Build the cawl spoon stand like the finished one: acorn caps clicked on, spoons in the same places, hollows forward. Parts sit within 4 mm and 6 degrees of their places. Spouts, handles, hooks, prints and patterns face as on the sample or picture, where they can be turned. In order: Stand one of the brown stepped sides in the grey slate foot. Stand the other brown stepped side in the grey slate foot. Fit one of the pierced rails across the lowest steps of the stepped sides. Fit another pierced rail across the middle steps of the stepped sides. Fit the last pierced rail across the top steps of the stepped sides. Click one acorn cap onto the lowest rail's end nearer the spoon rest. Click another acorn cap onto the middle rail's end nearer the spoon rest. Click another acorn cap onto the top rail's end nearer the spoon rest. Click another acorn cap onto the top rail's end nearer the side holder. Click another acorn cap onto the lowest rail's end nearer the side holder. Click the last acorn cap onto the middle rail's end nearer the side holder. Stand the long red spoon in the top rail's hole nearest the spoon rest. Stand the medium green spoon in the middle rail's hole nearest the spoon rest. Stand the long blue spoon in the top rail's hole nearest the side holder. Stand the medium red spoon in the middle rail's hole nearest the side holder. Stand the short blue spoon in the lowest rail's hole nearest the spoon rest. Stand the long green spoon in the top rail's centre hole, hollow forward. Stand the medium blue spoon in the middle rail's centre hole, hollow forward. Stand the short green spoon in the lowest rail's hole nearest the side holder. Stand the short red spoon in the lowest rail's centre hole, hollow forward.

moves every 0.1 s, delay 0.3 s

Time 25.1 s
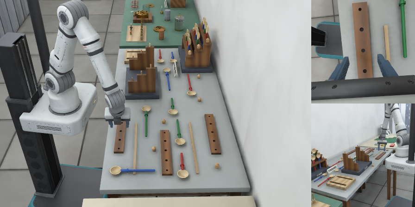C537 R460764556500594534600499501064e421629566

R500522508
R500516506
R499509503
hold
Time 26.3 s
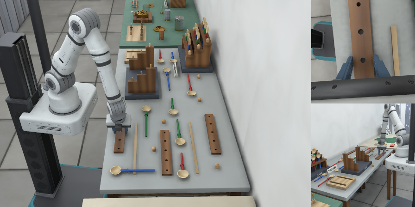C537 R460778561500594534600500501044e433635560

R500488500500500500490
R500476501
R500462503
R500452506
R501449512
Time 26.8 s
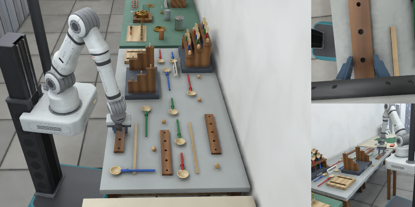C537 R460774561500594534600500501044e429632563

R501452519
R503458528
R503464536
R503472543501499500500
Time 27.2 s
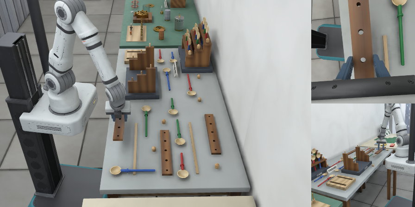C537 R460757564500594533600499501044e416625573

R504480548
R505488551
R505494552
R504497552
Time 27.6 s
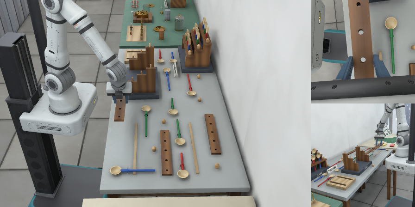C537 R461741579500594533600500502044e401620586

R505499552
R505500553
R506500553501499500500
R505500553
